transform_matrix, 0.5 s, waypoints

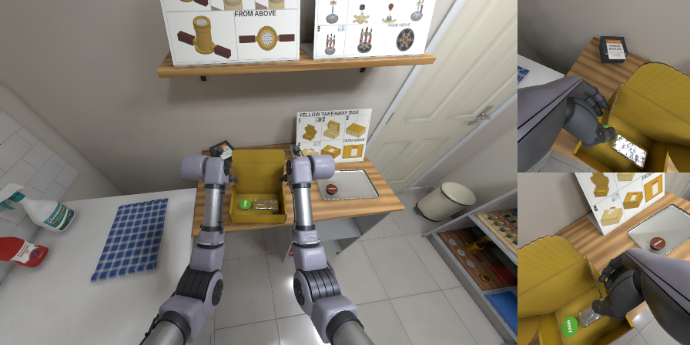R 678 -103 200, 11 69 -72, 63 -61 -49, 32, tips 15 24 124, 23 73 125, 5 69 125, -13 69 122, -33 70 109. L 676 108 201, 12 -69 -72, -62 -61 49, 32, tips 15 -24 124, 23 -74 125, 5 -68 125, -13 -69 122, -33 -70 109. Base. Head 0 50. Camera 237 0 766, 64 0 -77, 0 -100 0
right matrix: 0.772 0.627 0.110 0.678 0.398 -0.610 0.685 -0.103 0.496 -0.485 -0.720 0.200; gripper: 0.032; thumb: 0.015 0.024 0.124; index: 0.023 0.073 0.125; middle: 0.005 0.069 0.125; ring: -0.013 0.069 0.122; little: -0.033 0.070 0.109
left matrix: 0.773 -0.624 0.118 0.676 -0.390 -0.613 -0.687 0.108 0.501 0.485 -0.717 0.201; gripper: 0.032; thumb: 0.015 -0.024 0.124; index: 0.023 -0.074 0.125; middle: 0.005 -0.068 0.125; ring: -0.013 -0.069 0.122; little: -0.033 -0.070 0.109
base: 0.000 0.000 0.000
head: 0.002 0.873

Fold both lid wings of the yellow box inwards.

right matrix: 0.539 0.830 0.146 0.703 0.497 -0.453 0.740 -0.127 0.680 -0.327 -0.656 0.242; gripper: 0.033; thumb: 0.015 0.022 0.125; index: 0.023 0.071 0.125; middle: 0.005 0.071 0.125; ring: -0.013 0.071 0.122; little: -0.033 0.071 0.109
left matrix: 0.547 -0.822 0.160 0.703 -0.488 -0.468 -0.737 0.133 0.681 0.325 -0.657 0.243; thumb: 0.015 -0.023 0.124; index: 0.023 -0.071 0.125; middle: 0.005 -0.071 0.125; ring: -0.013 -0.071 0.122; little: -0.033 -0.071 0.109
